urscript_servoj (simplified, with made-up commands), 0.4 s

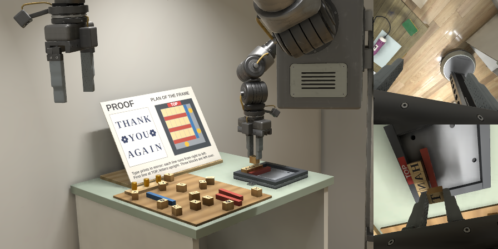R joints 74 80 -117 117 -52 -21 -115, 290 -493 87, 1 0 -100, -83 56 -1, 27. L joints -27 135 24 104 -68 35 131, 461 469 456, 0 0 -100, 0 -100 0, 110. Torso joints 905. Camera -31 1496 621, 26 -94 -21, -97 -26 -4
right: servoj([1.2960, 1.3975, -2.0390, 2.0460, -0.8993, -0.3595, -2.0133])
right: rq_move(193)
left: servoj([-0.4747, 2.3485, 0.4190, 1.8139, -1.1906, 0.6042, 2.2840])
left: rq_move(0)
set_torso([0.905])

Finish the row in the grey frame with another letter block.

right: servoj([1.2418, 1.4966, -2.0372, 1.8645, -0.7947, -0.2386, -2.2919])
right: rq_move(255)
left: servoj([-0.4764, 2.3491, 0.4186, 1.8118, -1.1901, 0.6040, 2.2828])
